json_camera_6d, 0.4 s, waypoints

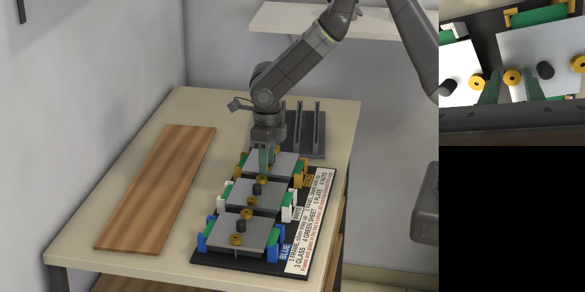R 116 46 1787, 2 88 47, 37 -44 82, 34. Base. Camera 948, -2 -88 -47
{"arm": {"position": [0.116, 0.046, 1.787], "rotation": [-0.927, -0.155, 0.341, 0.373, -0.443, 0.815], "gripper": 0.034}, "base": [0.000, 0.000, 0.000]}

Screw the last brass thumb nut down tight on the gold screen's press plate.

{"arm": {"position": [0.116, 0.046, 1.787], "rotation": [-0.926, -0.157, 0.344, 0.377, -0.442, 0.814], "gripper": 0.000}, "base": [0.000, 0.000, 0.000]}
